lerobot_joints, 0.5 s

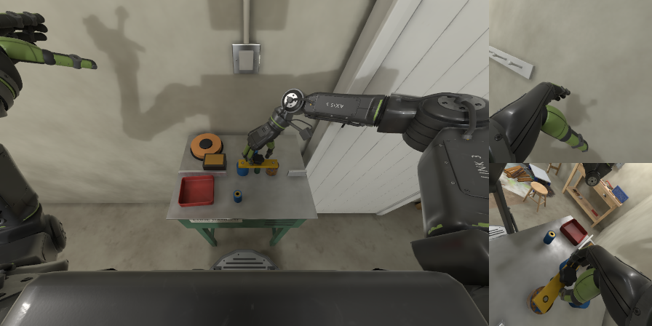R joints 91 30 -106 85 -52 58 110, 456 -53 89, -1 -1 -100, -34 94 -1, 49, tips 15 15 124, 23 79 125, 6 79 126, -10 40 66, -21 39 60. L joints 29 46 19 140 30 -81 85, 461 346 443, 88 -38 -30, -48 -77 -43, 96, tips 15 12 123, 21 -106 124, 4 -106 125, -13 -107 122, -28 -104 102. Torso joints 464. Base. Head 0 54. Camera 96 1 562, 58 0 -81, 0 -100 0
{"right_j1.pos": 91.1, "right_j2.pos": 30.4, "right_j3.pos": -105.9, "right_j4.pos": 85.2, "right_j5.pos": -51.9, "right_j6.pos": 58.0, "right_j7.pos": 110.0, "right_grip.pos": 51, "right_thumb_x.pos": 15.0, "right_thumb_y.pos": 15.1, "right_thumb_z.pos": 124.4, "right_index_x.pos": 23.4, "right_index_y.pos": 78.6, "right_index_z.pos": 125.3, "right_middle_x.pos": 6.3, "right_middle_y.pos": 78.7, "right_middle_z.pos": 125.7, "right_ring_x.pos": -9.9, "right_ring_y.pos": 40.1, "right_ring_z.pos": 65.9, "right_little_x.pos": -21.2, "right_little_y.pos": 38.8, "right_little_z.pos": 59.7, "left_j1.pos": 28.9, "left_j2.pos": 46.4, "left_j3.pos": 18.7, "left_j4.pos": 139.7, "left_j5.pos": 29.8, "left_j6.pos": -80.9, "left_j7.pos": 84.8, "left_grip.pos": 100, "left_thumb_x.pos": 15.0, "left_thumb_y.pos": 12.0, "left_thumb_z.pos": 123.1, "left_index_x.pos": 21.1, "left_index_y.pos": -105.6, "left_index_z.pos": 124.2, "left_middle_x.pos": 4.0, "left_middle_y.pos": -106.2, "left_middle_z.pos": 125.3, "left_ring_x.pos": -12.6, "left_ring_y.pos": -106.9, "left_ring_z.pos": 121.5, "left_little_x.pos": -28.2, "left_little_y.pos": -104.4, "left_little_z.pos": 102.2, "t1.pos": 463.7, "forward.pos": 0.0, "left.pos": 0.0, "turn_left.pos": 0.0, "pan.pos": 0.0, "tilt.pos": 54.3}

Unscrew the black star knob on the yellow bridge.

{"right_j1.pos": 92.0, "right_j2.pos": 32.4, "right_j3.pos": -107.1, "right_j4.pos": 88.9, "right_j5.pos": -53.6, "right_j6.pos": 52.8, "right_j7.pos": 116.2, "right_grip.pos": 43, "right_thumb_x.pos": 15.0, "right_thumb_y.pos": 21.1, "right_thumb_z.pos": 124.4, "right_index_x.pos": 23.4, "right_index_y.pos": 72.6, "right_index_z.pos": 125.3, "right_middle_x.pos": 6.3, "right_middle_y.pos": 71.7, "right_middle_z.pos": 125.7, "right_ring_x.pos": -10.0, "right_ring_y.pos": 40.0, "right_ring_z.pos": 65.5, "right_little_x.pos": -20.9, "right_little_y.pos": 38.7, "right_little_z.pos": 59.7, "left_j1.pos": 28.9, "left_j2.pos": 46.4, "left_j3.pos": 18.6, "left_j4.pos": 139.7, "left_j5.pos": 29.7, "left_j6.pos": -81.0, "left_j7.pos": 84.8, "left_grip.pos": 100, "left_thumb_x.pos": 15.0, "left_thumb_y.pos": 11.9, "left_thumb_z.pos": 123.1, "left_index_x.pos": 21.1, "left_index_y.pos": -105.6, "left_index_z.pos": 124.2, "left_middle_x.pos": 4.0, "left_middle_y.pos": -106.2, "left_middle_z.pos": 125.3, "left_ring_x.pos": -12.6, "left_ring_y.pos": -106.9, "left_ring_z.pos": 121.5, "left_little_x.pos": -28.2, "left_little_y.pos": -104.4, "left_little_z.pos": 102.2, "t1.pos": 463.7, "forward.pos": 0.0, "left.pos": 0.0, "turn_left.pos": 0.0, "pan.pos": 0.0, "tilt.pos": 54.3}
